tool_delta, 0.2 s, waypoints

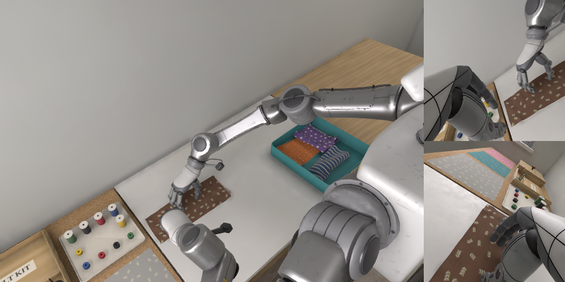R -132 952 659, 3 100 -9, -79 -3 -61, 55, tips 13 15 134, 25 86 135, 6 86 135, -11 87 132. L -139 818 466, -15 97 21, 60 26 -76, 14, tips 15 -30 134, 17 -72 135, 7 -47 80, -11 -43 71. Base. Camera 1783, -4 70 71, 100 5 0

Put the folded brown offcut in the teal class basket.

R499501507500500500501t500500500i500500500m500500500r500501500 L500500500t500500500i500500500m500500500r500500500 B500500500
